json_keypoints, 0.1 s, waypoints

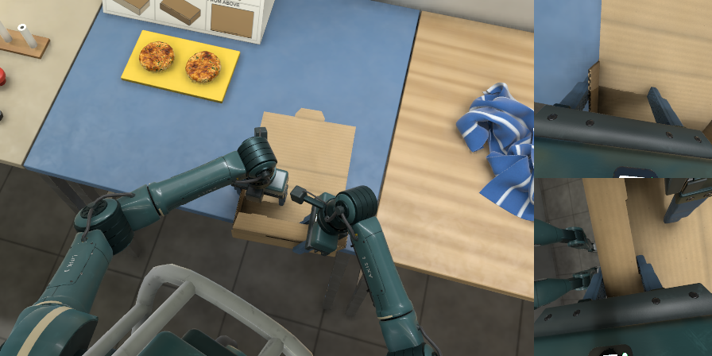R 439 -39 26, -12 43 -89, 99 9 -9, 44. L 514 72 15, 5 2 -100, 0 -100 -2, 84. Base. Camera 67 -105 1184, 38 14 -91, 28 -96 -3
{"right": {"points": [453.3, -90.3, 133.1, 407.0, -41.6, 28.6, 470.4, -35.9, 22.8]}, "left": {"points": [508.1, 69.8, 135.3, 514.0, 19.7, 14.6, 513.9, 123.7, 16.3]}, "base": [0.0, 0.0, 0.000]}

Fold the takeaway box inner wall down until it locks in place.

{"right": {"points": [437.5, -91.8, 129.7, 403.7, -41.8, 22.4, 458.0, -36.9, 21.4]}, "left": {"points": [508.1, 68.5, 122.7, 512.8, 23.3, 0.1, 512.3, 127.1, 5.9]}, "base": [0.0, 0.2, 0.001]}
